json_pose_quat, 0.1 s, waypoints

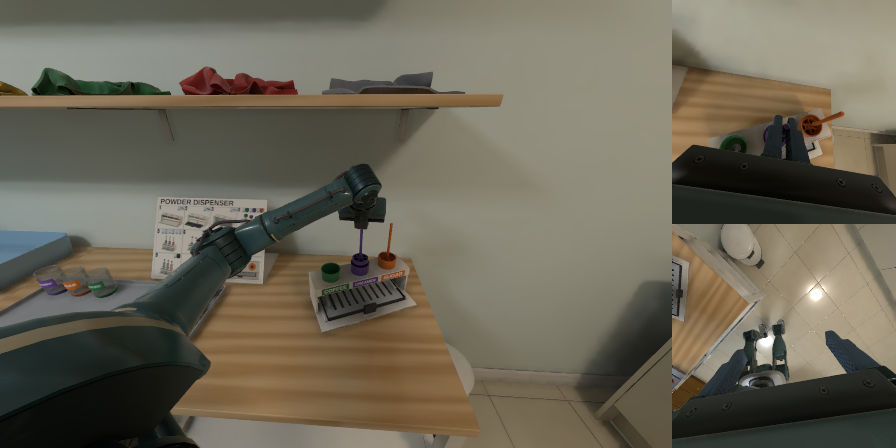R 404 -255 497, 0 0 -100, 0 -100 0, 110. L 617 309 264, 59 27 -76, 43 -90 1, 7. Base. Head 34 27. Camera 105 52 552, 74 50 -45, 56 -83 0
{"right": {"position": [0.404, -0.255, 0.497], "rotation": [0.000, -1.000, 0.000, 0.000], "gripper": 0.110}, "left": {"position": [0.617, 0.309, 0.264], "rotation": [0.071, -0.915, -0.209, -0.338], "gripper": 0.007}, "base": [0.000, 0.000, 0.000], "head": [0.597, 0.466]}

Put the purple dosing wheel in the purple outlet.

{"left": {"position": [0.617, 0.309, 0.259], "gripper": 0.004}, "base": [-0.001, 0.001, 0.000], "head": [0.592, 0.466]}
